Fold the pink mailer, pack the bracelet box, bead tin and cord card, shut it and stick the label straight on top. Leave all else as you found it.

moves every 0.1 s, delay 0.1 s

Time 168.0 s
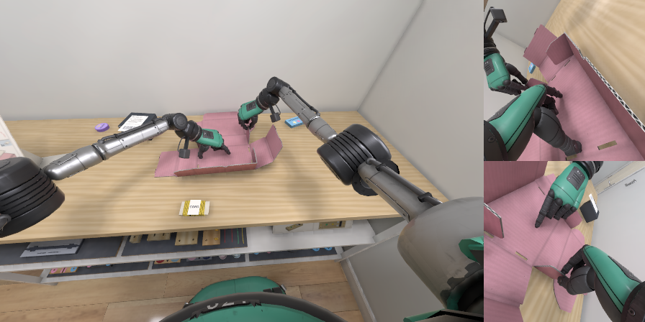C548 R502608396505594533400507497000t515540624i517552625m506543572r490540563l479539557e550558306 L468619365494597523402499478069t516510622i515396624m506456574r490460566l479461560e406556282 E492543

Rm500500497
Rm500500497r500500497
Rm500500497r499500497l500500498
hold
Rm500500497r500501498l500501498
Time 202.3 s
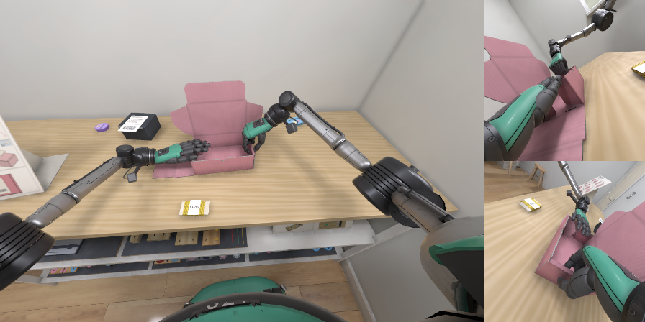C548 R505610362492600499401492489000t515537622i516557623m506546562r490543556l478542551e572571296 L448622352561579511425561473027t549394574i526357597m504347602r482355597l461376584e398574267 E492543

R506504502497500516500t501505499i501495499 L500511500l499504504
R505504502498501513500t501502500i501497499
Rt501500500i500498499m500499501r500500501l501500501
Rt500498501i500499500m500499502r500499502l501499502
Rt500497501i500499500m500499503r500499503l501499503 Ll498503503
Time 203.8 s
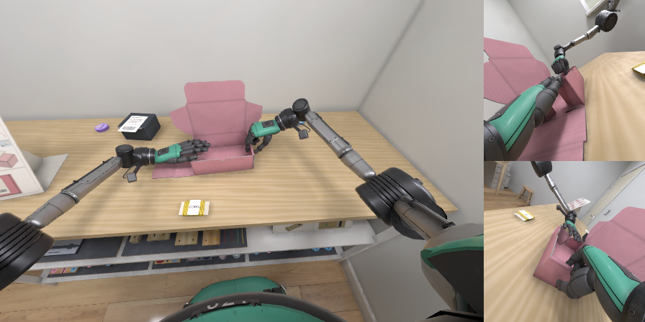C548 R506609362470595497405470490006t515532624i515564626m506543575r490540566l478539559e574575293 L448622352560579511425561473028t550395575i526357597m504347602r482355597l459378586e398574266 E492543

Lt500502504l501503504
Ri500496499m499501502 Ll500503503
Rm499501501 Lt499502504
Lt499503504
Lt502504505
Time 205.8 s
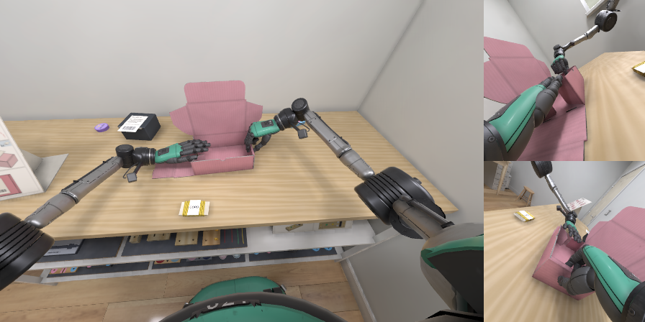C548 R505609361470595497405470490000t515540624i516558625m506545570r490540562l479540556e573574293 L448622352560579511425561473028t550395574i526357597m504347602r482355597l460377585e398574266 E492543

Ll499503504
R499504501m500500497r500501497l500501498
R499506501499500500500 Lt500502505
R499508500499500499500m500500497r500501498l500501498 Lt499502505l499503504
R499510500500500498500 Lt499502504l499504505
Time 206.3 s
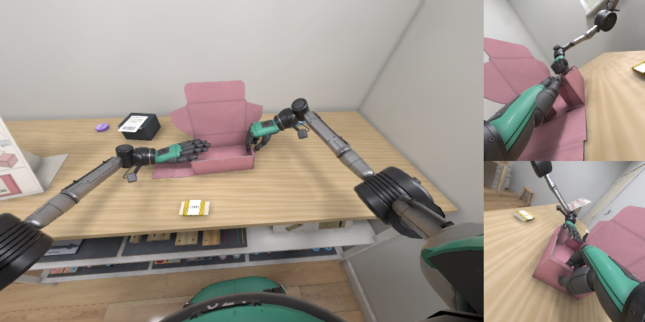C548 R505609362470595496405470490000t515541623i516558625m506545566r490541558l478541553e573574293 L448622352560579511425561473028t549394575i526357597m504347602r482355597l459376584e398574266 E492543

R499511501500499496500t505528486i506472486m500500497r500501498l500501498 Lt500503504l500505505
R499513501500499495500 Lt502503504l500504505
R498514500500500493500 Lt502503504l500504504
R498516500500500492500t504528486i506471486r499502499 Ll500504504
R498517500499500491500 Lt503504503l500505505
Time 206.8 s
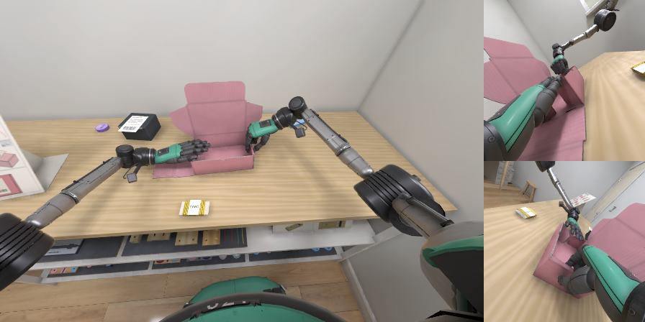C548 R505610362477597498403477489000t515541623i516559625m506545563r490542556l478542551e573574294 L448622352560579511425561473028t549394575i526357597m504347602r482355597l460377585e398574267 E492543

R498518500499500490500 Ll500504504
R498519500499500489500 Lt505504504
R498520500500500489500 Lt506504504l500503503
R498520500499500489500 Lt504503504
R498520500499500490500
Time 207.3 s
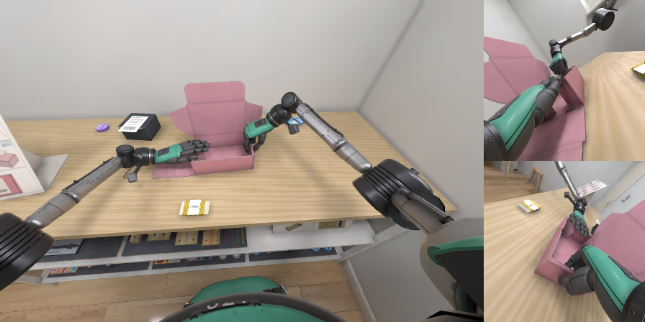C548 R505610362492600501401492489000t515541623i516558625m506545561r490543555l478542551e572571296 L448622353560579511425560473028t549395574i526357597m504347602r482355597l460378586e398574267 E492543

R498521500499499490500 Lt503503504
R498521500499499490500
R499521501499500492500
R500520501 Lt503503503
hold
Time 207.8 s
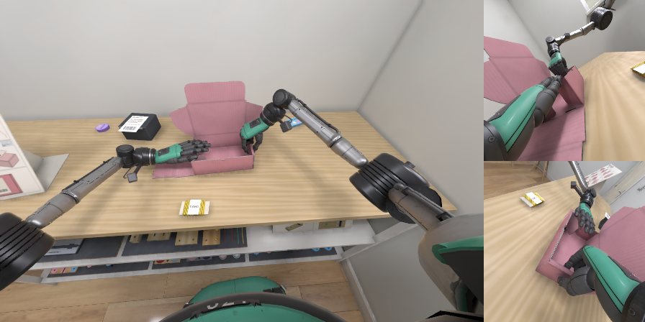C548 R504610362504600502401505489000t515539624i516557624m506545561r490543555l478542551e570569299 L448622353560579511425560473028t549394575i526357597m504347602r482355597l460378586e398574267 E492543

Ll501503503
hold
Rt502520492i503482493m500500501
R500518500t501505499i501496499 Lt503503504l500503504
R499516499497499500500t500499500i500501500
R499513499497499502500i500502500m500500502 L500512501t502503504l500503504
R500510499497500505500t501501499i500503500m500500502 L500512500l500503503
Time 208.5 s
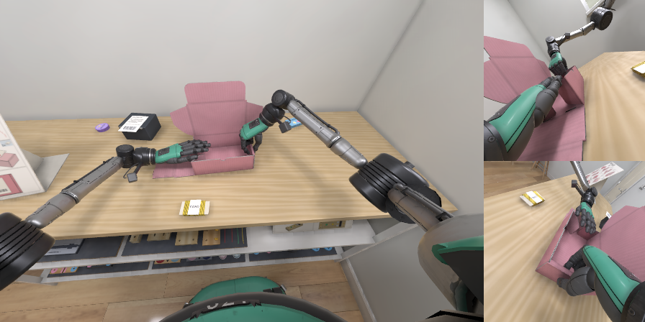C548 R504611362505600502401505489000t514535625i516556624m506545558r490543555l478542551e570569298 L448622352560579511425560473028t549394574i526357597m504347602r482355597l461377585e398574267 E492543

R502507500497500509500t501502499i500503500 L500511499
R503506500496500513500 Ll499503503
R504505500496500515500m500499503
R505505501496500516500t502506498m500499503 Lt501503504l498503504
R506505501497500516500t502507498i499498500m500499503 Ll498503504
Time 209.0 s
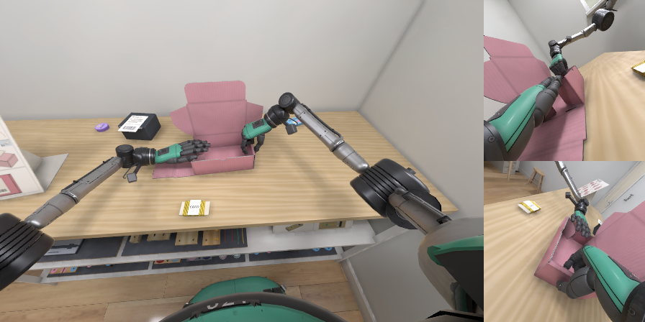C548 R504611361488599498401488489008t514530625i516562625m506546559r490543555l478542551e571572296 L448622352560579511425561473028t549394574i526357597m504347602r482355597l461377585e398574266 E492543

R506505501497501514500t503509497
R505506501498501509500t502507499i499500500m500497514r500497510l501497509
Rt502510498i501495498m500497511r500497509l501497507 Lt501502504l499505506
Rt502511497i502491497m500499506r500499504l501499503 Lt502503504l499506506
Rt500508498m500501498r500500497l501501498 Lt501502504l499506506
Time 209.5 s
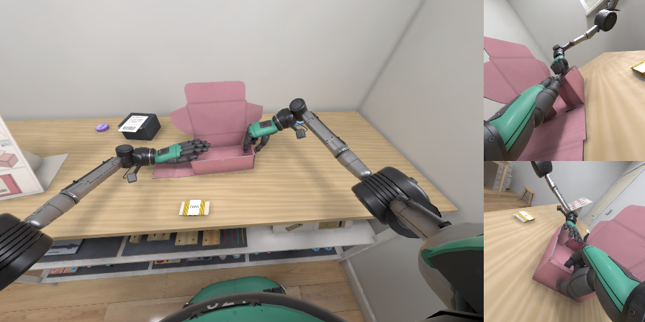C548 R504609361471595496405470490005t515533624i515563625m506543568r490540563l479539557e572575294 L448622352560579511425561473028t548394574i526357597m504347602r482355597l460376584e398574266 E492543

Rt500508498i501492498r500500497 Lt501503504
Rt501510497i501493498m500500497r500501497l501501498 Ll499503503
Ri500496499m500500498r500501497l500500498 Lt502503504
Rt500509497i500497499m500500498l500500498 Lt502503504
Rt502517494i502488496m500499499r500501498l500501498
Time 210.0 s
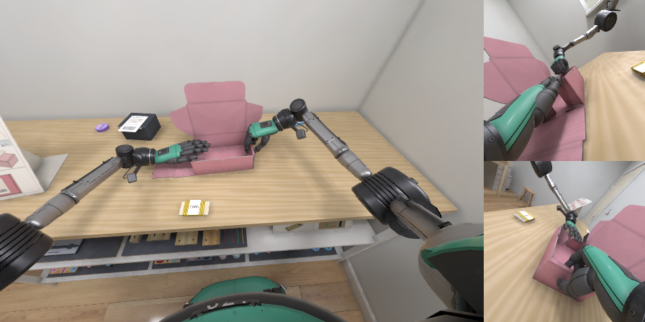C548 R504610361471595496405470490002t515535624i516558624m506546565r490541559l479540554e572575293 L448622352560579511425561473028t548394574i526357597m504347602r482355597l460378585e398574266 E492543

Rt503527489i504478490 Ll500503503
Rt503529487i504476488m500498499r500501499l500501499
Rt503530487m500499499r500501499l500500499
Rt503530486i503479489l500500499
R500508500m500499499r500501499
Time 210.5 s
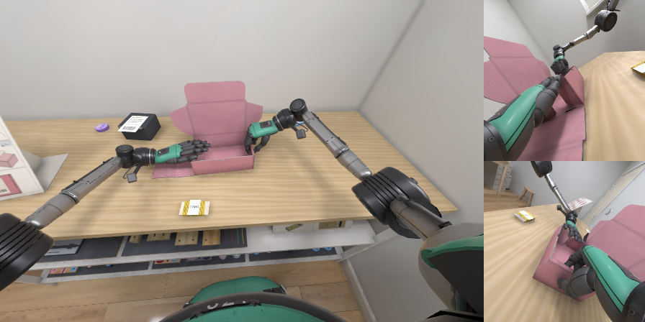C548 R504610361471596496405470490000t515536623i518555623m506546564r490542557l478541552e572575293 L448622352560579511425561473028t549394574i526357597m504347602r482355597l460378585e398574266 E492543

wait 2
R500510500 Lt501503504
R500512500499499499500
R500514500 Ll499503504
R500516500498500498500
R500517500498500496500 Ll499503503
R499519500499500494500
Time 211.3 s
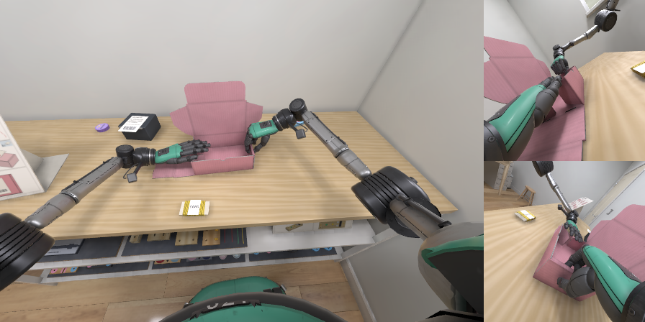C548 R504610362472596496405472489000t515537623i517555623m506547563r490543556l478541551e572575294 L448622352560579511425561473028t548394574i526357597m504347602r482355597l460377585e398574267 E492543

R499520500499500493500
R499521500499500492500 Ll500503503
R499523500499500491500 Lt503503504
R499524500499500490500 Lt502502504
R499524500498499489500 Lt503503504l501503504
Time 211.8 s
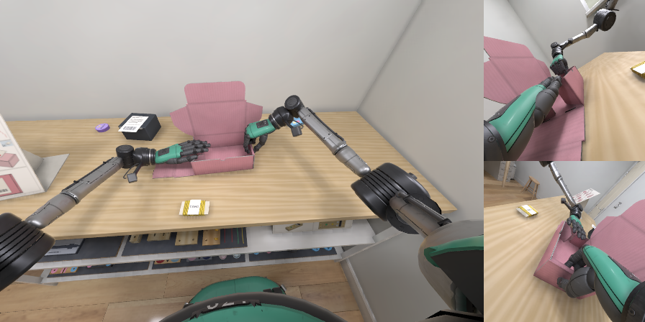C548 R504610362483598498402482489000t515537623i517555623m506546561r490543556l478541551e571573296 L448622352560579511425560473028t547394574i526357597m504347602r482355597l459378585e398574267 E492543

R499525500498499489500 Lt502503504
R499525499498500490500 L500512502
R499525499499500490500e497499502 Lt503504504l501503504
R499526500498499490500
R499525500498499491500 Ll501503503
